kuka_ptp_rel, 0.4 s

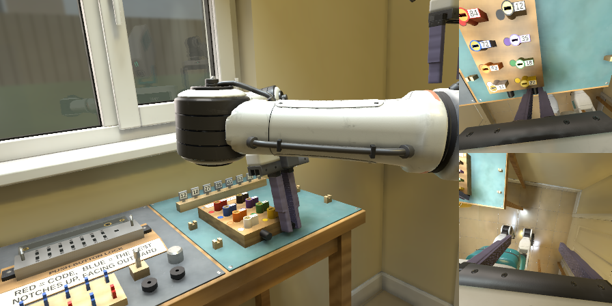R joints 143 47 -94 107 -43 111 -112, 303 -205 1145, 0 0 -100, 0 -100 0, 128. L joints 96 45 -94 101 -75 96 -123, 411 211 874, -21 0 -98, 1 -100 0, 15. Torso joints 279. Base. Camera -37 627 1174, 83 -52 -22, -55 -83 -9

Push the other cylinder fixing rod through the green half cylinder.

R: PTP_REL {A1 0.09, A2 0.02, A3 0.04, A4 0.08, A5 0.08, A6 0.01, A7 0.09}
L: PTP_REL {A1 0.09, A2 0.09, A3 -0.04, A4 0.20, A5 -0.11, A6 0.12, A7 0.06}
L: GRIP(26.6)
